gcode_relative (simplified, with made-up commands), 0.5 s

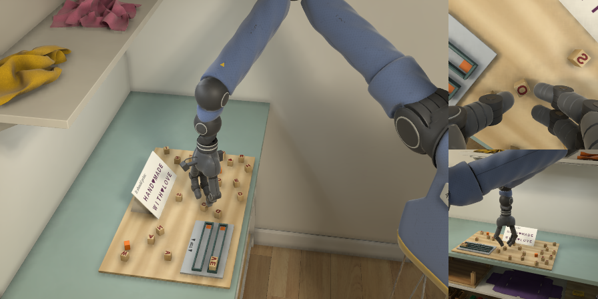R 507 -612 861, 2 -3 -100, 5 -100 3, 22, tips 0 -23 177, 15 22 178, -15 22 178. Base. Camera 1017 576 1920, -36 -74 -57, -90 43 1

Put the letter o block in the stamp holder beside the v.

G91 G1 X-0.5 Y0.7 Z-20.7 A-0.1 B-0.2 C6.0 S14.3
M100 (thumb) 0.0 4.2 -0.4
M100 (index) 0.0 -4.4 0.7
M100 (middle) 0.0 -4.4 0.0
